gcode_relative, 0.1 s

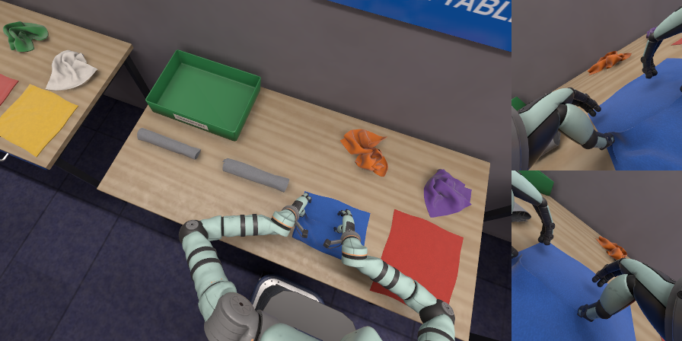R 482 6 33, 17 21 -96, 98 0 17, 45, tips 12 9 105, 18 66 105, 4 68 105. L 486 138 29, 17 -33 -93, -98 1 -18, 43, tips 13 -12 104, 18 -67 105, 3 -68 105. Base. Camera 186 225 1122, 31 13 -94, 39 -92 0

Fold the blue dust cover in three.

T1 G91 G1 X-2.2 Y-2.8 Z4.2 A-0.2 B0.5 C0.0 S31.2
T1 M100 (thumb) 0.0 2.3 0.1
T1 M100 (index) 0.0 2.7 0.0
T1 M100 (middle) 0.0 3.0 0.1
T2 G91 G1 X-1.9 Y0.0 Z4.4 A1.3 B0.4 C0.0 S34.3
T2 M100 (thumb) 0.3 5.7 0.1
T2 M100 (index) 0.0 -7.0 0.0
T2 M100 (middle) 0.0 -7.0 0.1
